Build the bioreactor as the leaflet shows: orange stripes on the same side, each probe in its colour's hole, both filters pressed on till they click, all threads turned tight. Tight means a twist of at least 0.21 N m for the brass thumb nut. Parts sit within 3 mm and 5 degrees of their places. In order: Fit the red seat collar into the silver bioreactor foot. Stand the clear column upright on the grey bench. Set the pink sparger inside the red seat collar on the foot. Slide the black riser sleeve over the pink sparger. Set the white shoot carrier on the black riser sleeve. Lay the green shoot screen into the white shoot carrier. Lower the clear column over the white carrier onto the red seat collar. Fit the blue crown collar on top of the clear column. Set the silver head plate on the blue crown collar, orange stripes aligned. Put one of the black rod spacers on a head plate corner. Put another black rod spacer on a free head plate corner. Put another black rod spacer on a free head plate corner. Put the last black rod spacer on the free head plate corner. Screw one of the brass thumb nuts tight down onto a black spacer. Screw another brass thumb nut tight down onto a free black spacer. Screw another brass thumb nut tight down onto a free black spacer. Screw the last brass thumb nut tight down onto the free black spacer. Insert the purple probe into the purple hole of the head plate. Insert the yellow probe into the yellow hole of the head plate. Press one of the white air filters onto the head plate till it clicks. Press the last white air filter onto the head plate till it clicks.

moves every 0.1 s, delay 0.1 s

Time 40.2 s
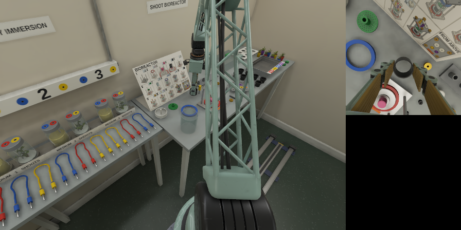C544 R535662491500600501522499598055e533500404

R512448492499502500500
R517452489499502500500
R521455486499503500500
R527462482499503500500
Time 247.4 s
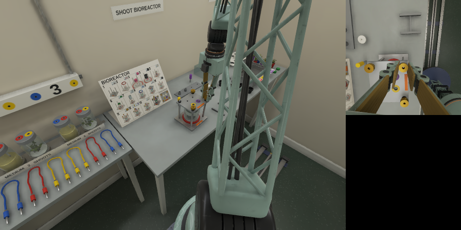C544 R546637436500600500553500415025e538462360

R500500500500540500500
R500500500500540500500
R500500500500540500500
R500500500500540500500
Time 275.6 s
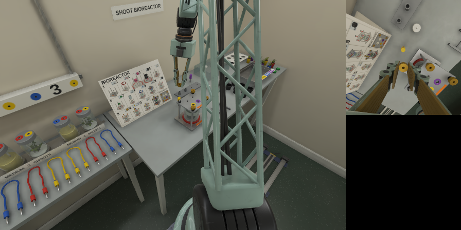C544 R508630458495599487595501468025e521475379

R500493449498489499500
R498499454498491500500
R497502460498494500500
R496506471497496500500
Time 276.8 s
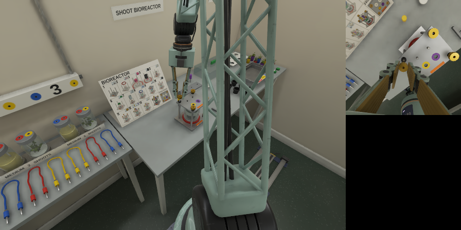C544 R507631431498599484599500485025e519463362

R500510503
R500508501
R500507500
hold
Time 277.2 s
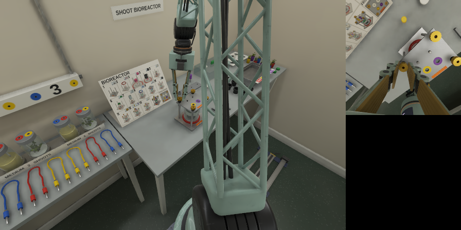C544 R508636432498599484599500485025e519465366

hold
R500502500500500500510
R500502500500500500508
hold
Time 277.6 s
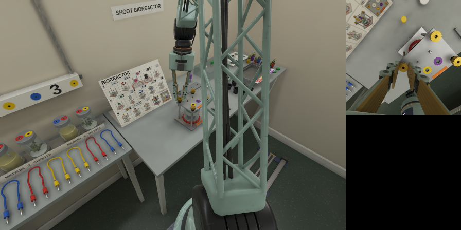C544 R508636432498599484599500485031e519466367

hold
R500499500503500500500
R500500499507501499500
R500499497510501498500
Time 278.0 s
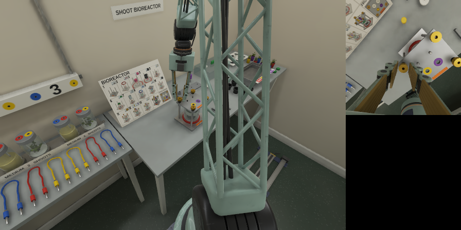C544 R508637432498599487599500485034e519465366

R499499498511501498500
R499499499508500499500
R500500500504500499500
R500500501
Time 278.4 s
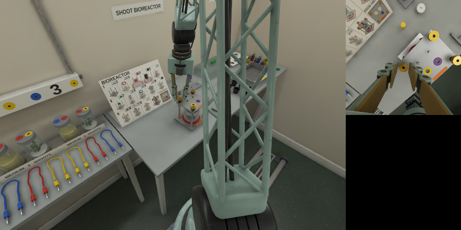C544 R507636432500600500599500484034e518461359

hold
R500500500500500500489
hold
hold
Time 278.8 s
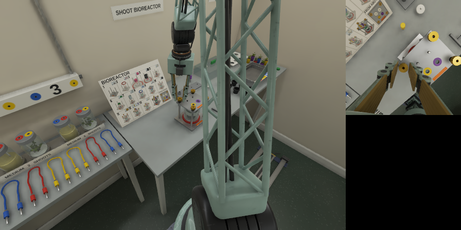C544 R507637432500600500599500484028e518460358

hold
R500500500500509500500
R500500500500525500500
R500500500500536500500
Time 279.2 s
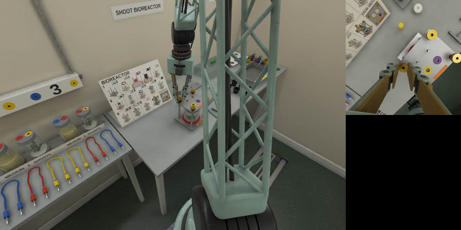C544 R507637432500600500596500474025e518460358

R500500500500539500500
R500500500500540500500
R500500500500541500500
R500500500500541500500
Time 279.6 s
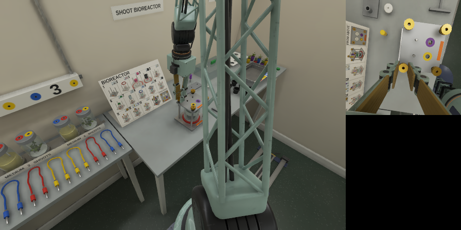C544 R508637432500600500565500424025e518460358

R500500500500541500500
R500500500500541500500
R500500500500541500500
R500500500500541500500
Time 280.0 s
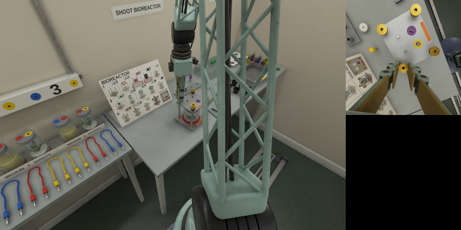C544 R508637432500600500509500400025e518460358

R499500500500541500500
R499500500500541500500
R500500500500541500500
R500500501500541500500
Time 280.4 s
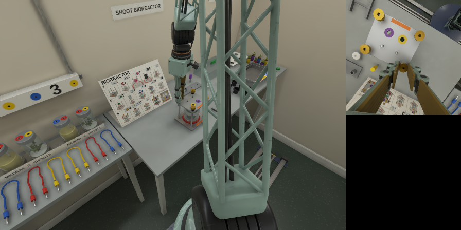C544 R507637432500600500449500414025e518460358

R500500501500541500500
R500500501501541500500
R500500501501541500500
R500500501500541500500
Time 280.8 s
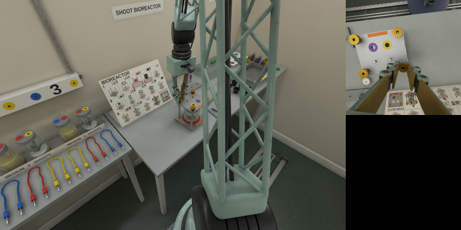C544 R508637432500600500409500459025e518460358

R500500501500541500500
R500500501500541500500
R500500501501541500500
R500500501501541500500
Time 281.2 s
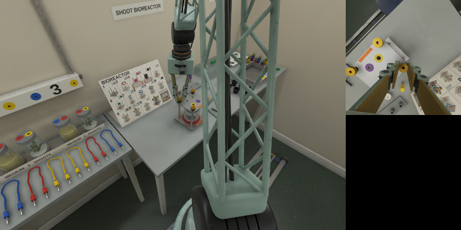C544 R507637432500600499402500520025e518461358

R500500501501541500500
R500500501500541500500
R500500501500541500500
R500500501500541500500
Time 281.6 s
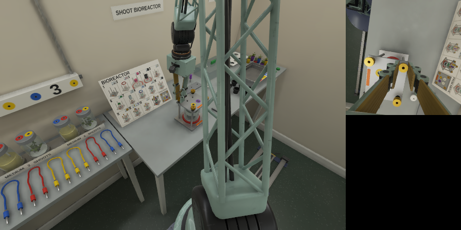C544 R507637432500600499432501573025e518460358

R500500500501541500500
R500500500501541500500
R500500500501541500500
R500500500500541500500
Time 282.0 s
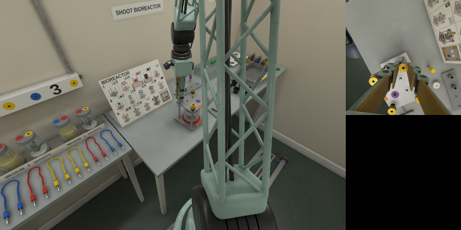C544 R507637432500600500487500599025e518460358

R500500500500541501500
R500500500500541500500
R500500500500541500500
R500500500500541500500
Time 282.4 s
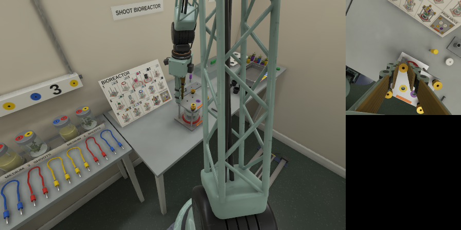C544 R507637432500600500547500588025e518460358

R500500500500541501500
R500500500500541500500
R500500500500539500500
R500500500500525500500
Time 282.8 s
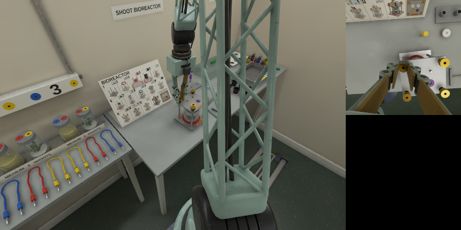C544 R507637432500600500589500545025e518460358

R500500500500510500500
hold
R500500500500500500500
R500500500500499500510
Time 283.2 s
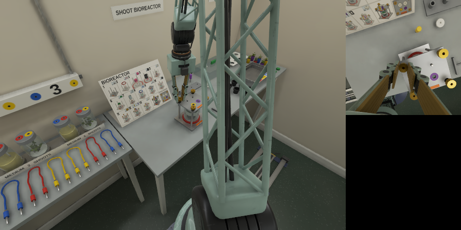C544 R507637432500600500595500530025e518461358

R500500500500500500508
hold
hold
R500500500500498500500
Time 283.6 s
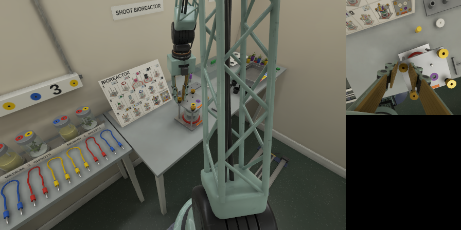C544 R507637432500600500595500530034e518461358

R500500500500484500500
R500500500500469500500
R500500500500461500500
R500500500500460500500
